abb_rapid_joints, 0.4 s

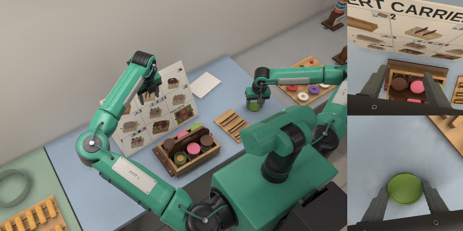R joints 92 72 -107 116 -96 76 -106, 483 -388 16, -1 0 -100, 49 87 0, 58. L joints 106 28 -91 86 -76 97 -121, 631 115 264, 0 -1 -100, 1 -100 1, 62. Torso joints 563. Base. Camera -158 456 1280, 52 -30 -80, -53 -84 -3
T_ROB_R: MoveAbsJ [91.6,72.0,-107.5,115.9,-96.5,75.6,-105.9], vmax, fine, tool0;
T_ROB_R: g_MoveTo 57.9;
T_ROB_L: MoveAbsJ [106.2,28.1,-91.5,86.0,-76.0,96.5,-121.0], vmax, fine, tool0;
T_ROB_L: g_MoveTo 61.9;
Set_torso [563.3];
Set_base [0.0,0.0,0.0];

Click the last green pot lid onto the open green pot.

T_ROB_R: MoveAbsJ [93.4,72.5,-105.8,117.0,-94.8,78.4,-105.8], vmax, fine, tool0;
T_ROB_R: g_MoveTo 47.3;
T_ROB_L: MoveAbsJ [106.2,28.1,-91.4,86.0,-76.0,96.5,-121.0], vmax, fine, tool0;
